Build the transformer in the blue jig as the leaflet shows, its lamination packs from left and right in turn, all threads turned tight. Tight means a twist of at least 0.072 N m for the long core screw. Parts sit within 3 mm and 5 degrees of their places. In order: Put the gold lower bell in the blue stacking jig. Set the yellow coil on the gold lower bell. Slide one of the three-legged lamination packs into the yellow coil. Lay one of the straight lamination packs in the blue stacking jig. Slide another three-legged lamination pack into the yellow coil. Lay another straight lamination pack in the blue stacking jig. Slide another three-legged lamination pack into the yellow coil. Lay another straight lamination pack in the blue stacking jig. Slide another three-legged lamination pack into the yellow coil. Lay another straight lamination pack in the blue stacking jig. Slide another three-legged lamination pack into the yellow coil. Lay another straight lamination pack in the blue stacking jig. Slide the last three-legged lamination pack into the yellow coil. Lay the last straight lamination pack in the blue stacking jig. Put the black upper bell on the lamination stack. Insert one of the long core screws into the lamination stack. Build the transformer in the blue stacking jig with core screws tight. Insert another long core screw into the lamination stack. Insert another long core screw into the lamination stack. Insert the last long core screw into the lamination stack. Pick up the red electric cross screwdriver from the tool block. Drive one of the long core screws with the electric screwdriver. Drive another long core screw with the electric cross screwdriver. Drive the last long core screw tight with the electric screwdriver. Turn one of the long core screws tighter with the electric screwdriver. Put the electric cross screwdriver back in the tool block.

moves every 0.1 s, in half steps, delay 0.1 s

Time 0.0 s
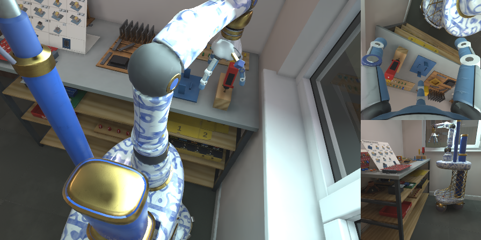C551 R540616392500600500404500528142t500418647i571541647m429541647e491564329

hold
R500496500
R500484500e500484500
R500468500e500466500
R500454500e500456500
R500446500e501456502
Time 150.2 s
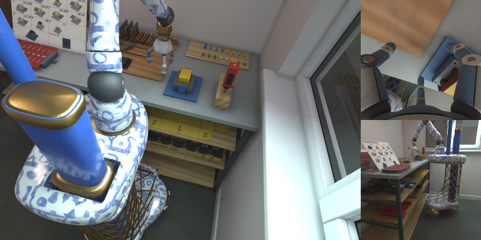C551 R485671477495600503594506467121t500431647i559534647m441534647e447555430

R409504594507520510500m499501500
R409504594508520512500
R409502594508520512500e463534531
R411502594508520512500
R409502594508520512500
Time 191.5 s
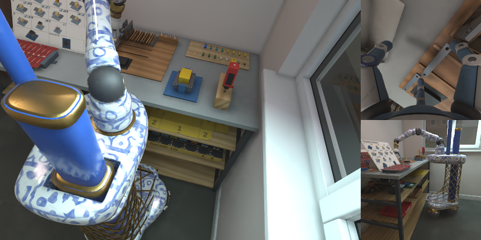C551 R415679532471596506594529483126t500429647i562535647m438536647e431589453

R500502500
hold
hold
Ri488493502m512493502
Ri487492502m513492502
Ri486492501m513493501
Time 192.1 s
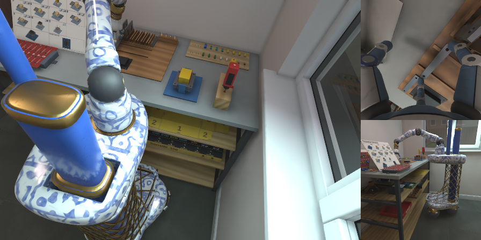C551 R415680532471596506594529483117t500429647i556531648m444531648e431589453

R500500500i483492501m516493501
Ri482494501m518494501
Ri482496501
hold
hold
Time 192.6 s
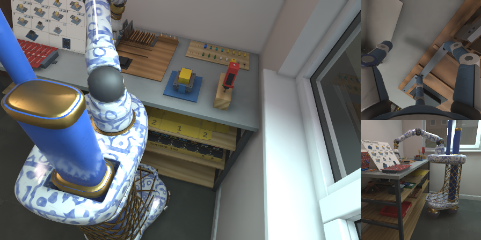C551 R415680532471596506594529483115t500429647i556528648m444528648e431590453

hold
R500484500
R500468500
R502454499
R507450496
R521462484
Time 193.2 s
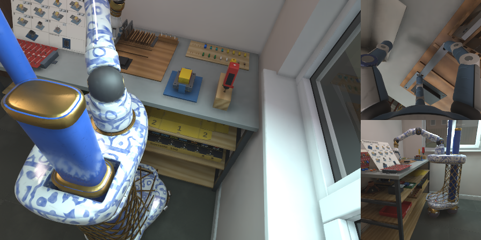C551 R415673532471596506594530483115t500429647i556528648m444528648e431585451

R538480467
R562492449
R582494436e521442470
R594494428499502498500
R598494423
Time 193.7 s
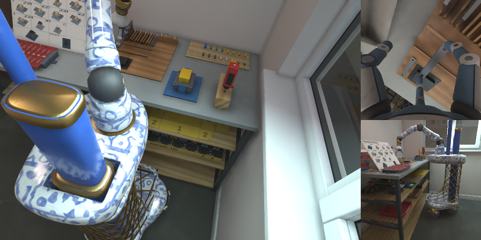C551 R430669520471595507594530483115t500429647i556528648m444528648e436571444

R600494419497502499500
R602494418497502499500
R601494421
R603494420499502498500
R601494421
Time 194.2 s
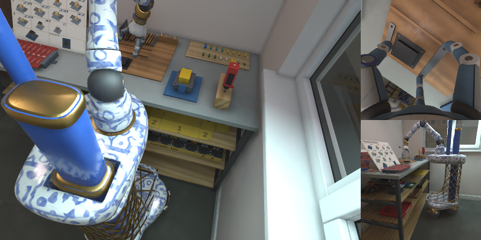C551 R455668500471595507593530481115t500429647i556528648m444528648e447559435

R601494421497502499500
R600494422497502499500
R603494420
R601494421499502498500
R600496422
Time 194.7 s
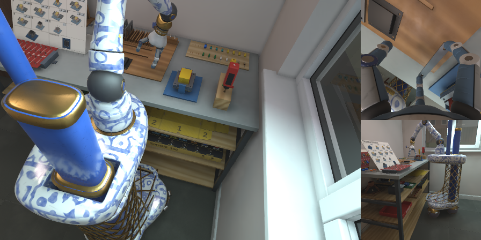C551 R479667481471595507593530479115t500429647i556528648m444528648e457554429

R591498428497502499500e536498488
R581502437e530502495
R555508456
R533512474
R516508487
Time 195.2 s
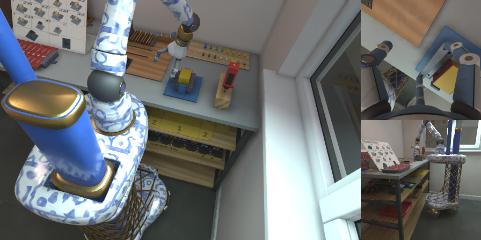C551 R501667463471595507593530478115t500429647i556528648m444528648e468554426

hold
hold
hold
R504508499502502499500
R509518499
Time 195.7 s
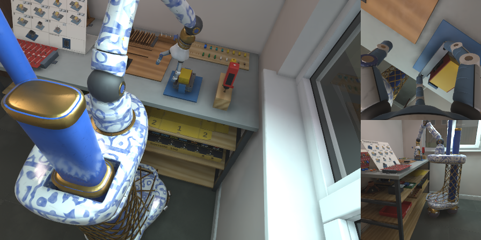C551 R502668462472596507593529477115t500429647i556528648m444528648e468554426

R508518497
R504510499
R502504499
R502502499
hold
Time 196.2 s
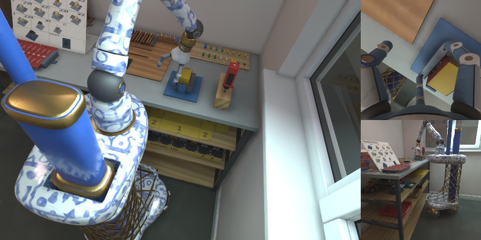C551 R503672462472596508593529477115t500429647i556528648m444528648e470556428

R502500499
hold
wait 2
R501500502502498499500
hold
R501500502501498502500
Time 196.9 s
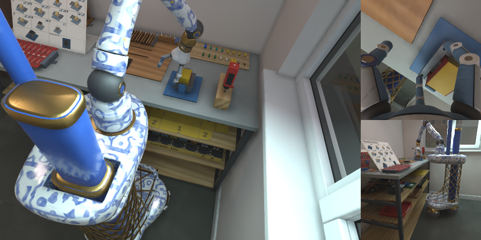C551 R504672462472596507593529478115t500429647i556528648m444527648e470556428

hold
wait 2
Ri507504500m493504500
Ri508504499m492504499
Ri510505499m490505499
Ri509504499m489506498
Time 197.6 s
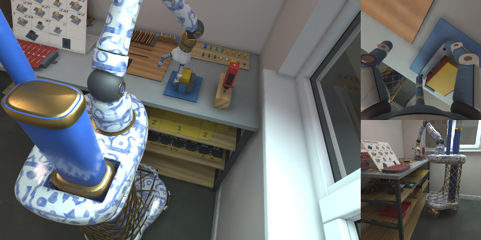C551 R504672462471596507593530478122t500429647i561531648m438530648e470556428

Ri503503499m498504499
Ri499502499m503502499
Ri497502499m506501500
hold
Rm502501500
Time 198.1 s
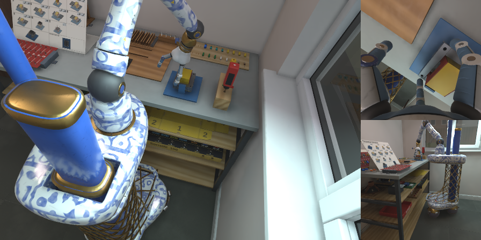C551 R504672462471595508593530478128t500429647i564535647m437534647e470556428

Ri499501500
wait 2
R500482500t500505500i496498500m504499500
R500468500t500510500i491495500m509496500
R498466501t500510500i490495500m510495500
R496474508502500499500t500508500i490495500m509495500
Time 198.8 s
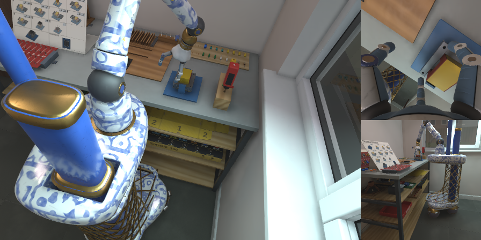C551 R504667462471596508593530478110t500438647i555532647m446531647e469554425

R482482527503502498500t500505500i490494500m509494500
R466488546507502496500t500504500i490494500m510494500
R448494570510502493500t500505500i490494500m510494500
R435498591514504493500t500507500i490494500m510494500
R429498602518504491500t500508500i490494500m510494500
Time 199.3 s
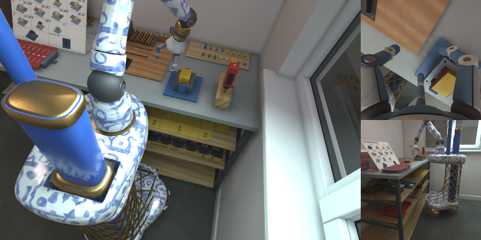C551 R494664477476596515594527478082t500446647i541524647m460523647e462552425

R425498605518504491500t500508500i490494500m511494500
R424498606518504491500t500509500i489494500m511494500
R423498608519504490500t500512500i489494500m511494500
R425498607519506490500t500512500i489494500m511494500
R426498606519506490500t500513500i490494500m505497500
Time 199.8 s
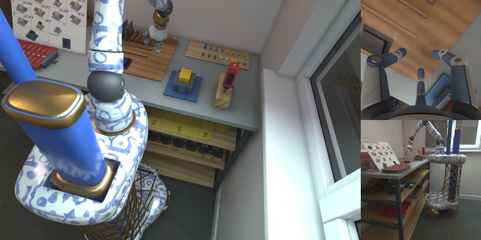C551 R475664505486594530595521478047t500462647i525515647m476514647e452555430

R425500607518504491500t500513500i495497500m506497500
R423500608518504491500t500513500i496498500e445536534
R425500607521504491500t500506498i490494496m511494496e441542534
R423500608521504491500t500502499i498499499m502499499e441548534
R425500607519504490500t500502500i501500500
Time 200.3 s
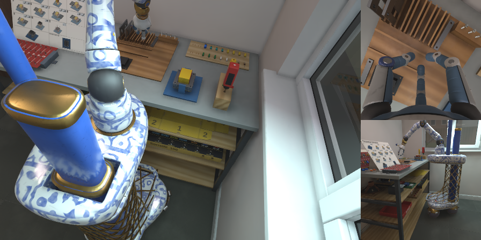C551 R456664533494590544596517478022t500477646i515509645m485509645e437565439

R426500606519506490500
R430500601518504491500m498501501
R436500592516504492500
R453500570514502493500
R468500545511502495500
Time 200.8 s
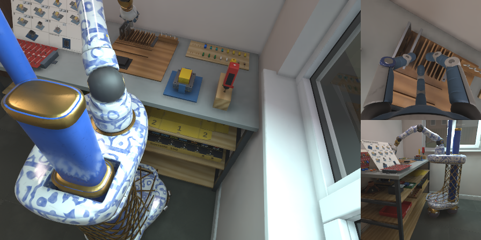C551 R439664557503583555596512476026t500479647i518510646m482511647e425582448

R485498524
hold
hold
hold
hold
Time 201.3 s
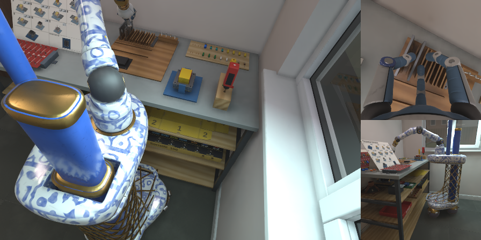C551 R438663560504582557596512476026t500479647i518510646m482511647e423585449

hold
R501512497
R501526497502498499500
R501536497
R502534499
R499530498501500502500
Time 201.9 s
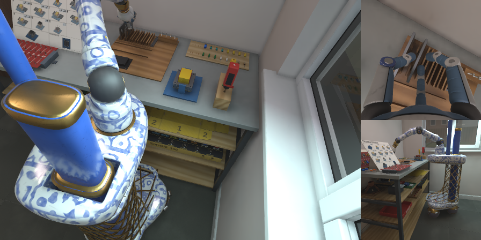C551 R438669560504581558597512477026t500479647i518510646m482511647e424587450

R500522500
R502512499
hold
hold
hold
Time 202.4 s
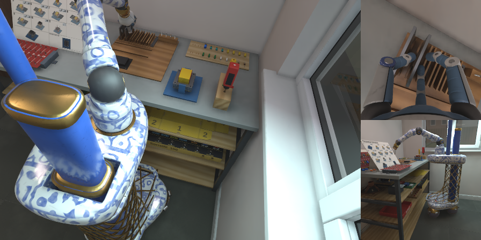C551 R438673560503581558597513477026t500479647i518510646m482511647e424588450

Rt500505500i496498500m504497500
hold
Rt500505500i496498500m504497500
Rt500505500i496498500m505497500
Rt500505500i496498500m505498500
Rt500499500i496498500m505498500
